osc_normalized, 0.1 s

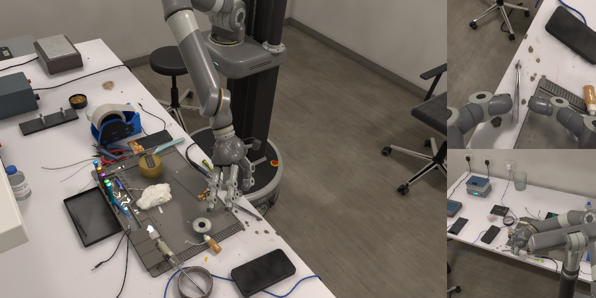R 413 606 66, 0 58 -81, 90 36 26, 18, tips 0 -23 158, 30 125 157, 0 18 160, -30 125 157. Camera 913 1159 905, -45 -59 -67, -82 57 5

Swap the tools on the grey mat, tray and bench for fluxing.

[-0.001, 0.000, 0.000, 0.000, 0.000, 0.000, 0.80, 0.000, -0.002, 0.007, 0.000, 0.006, -0.013, 0.000, 0.024, 0.012, 0.000, 0.006, -0.013]
